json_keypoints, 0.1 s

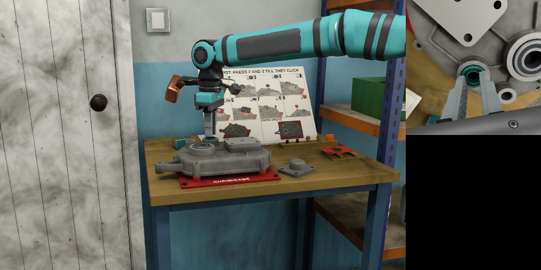R 777 216 105, 0 1 -100, -53 85 1, 19. Camera -39 819 360, 79 -56 -25, -58 -81 -2
{"arm": {"points": [776.5, 215.3, 224.9, 787.0, 199.9, 104.8, 766.6, 232.6, 105.0]}}

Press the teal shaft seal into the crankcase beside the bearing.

{"arm": {"points": [776.1, 215.4, 213.8, 786.7, 200.1, 93.7, 766.3, 232.8, 93.9]}}
